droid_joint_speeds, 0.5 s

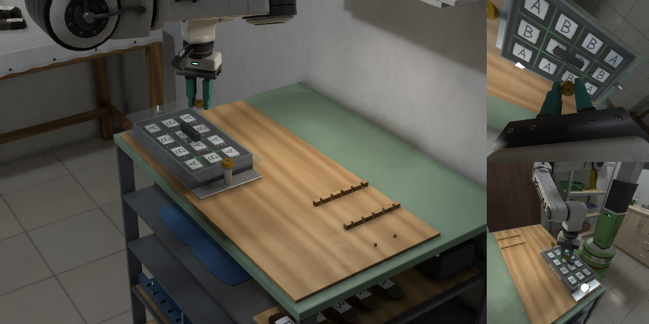R joints -4 83 -110 79 -93 69 -142, 697 366 132, 0 0 -100, -72 69 0, 27. Torso joints 495. Base. Camera 73 -993 871, 41 75 -52, 88 -47 1

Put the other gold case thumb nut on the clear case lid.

[-0.61, -0.08, 0.11, -0.57, 0.08, 0.05, -0.55, 0.80, 0.000, 0.000, 0.000, 0.000]
